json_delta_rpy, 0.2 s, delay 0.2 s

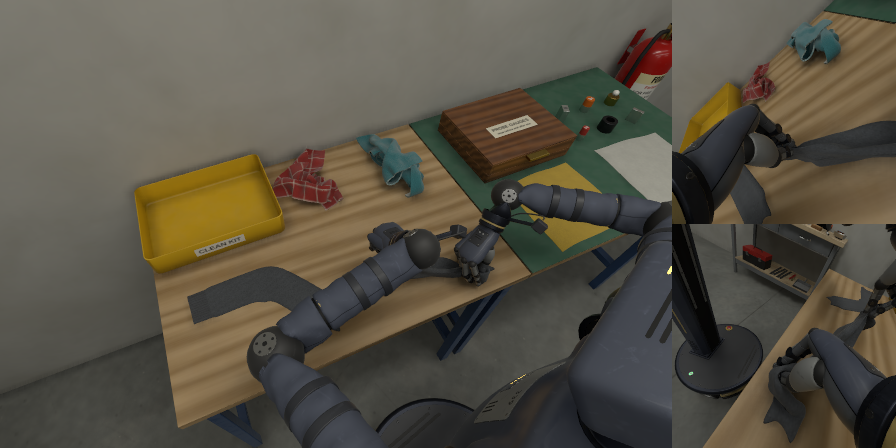R 335 -257 20, -34 5 -94, 6 100 3, 0, tips 15 37 125, 23 49 125, 7 49 126, -10 43 56, -22 42 51. L 484 -93 97, 2 -1 -100, -97 23 -2, 0, tips 14 -39 125, 23 -49 125, 4 -42 122, -10 -43 56, -22 -42 51. Base. Camera 163 277 875, 49 -33 -81, -58 -82 -1

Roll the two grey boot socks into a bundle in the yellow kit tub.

{"right": {"position": {"x": -4.3, "y": -1.3, "z": -0.2}, "rotation": {"roll": 0.2, "pitch": 0.5, "yaw": -0.5}}, "left": {"position": {"x": -3.4, "y": -1.3, "z": -0.1}}}
